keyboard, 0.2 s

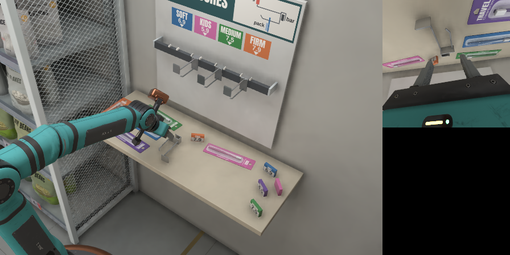R -71 1010 1135, 33 81 49, -85 3 52, 64. Camera 1111, 2 65 76, 100 -4 0

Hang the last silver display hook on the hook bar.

> d2 f16 w2 i1 j1
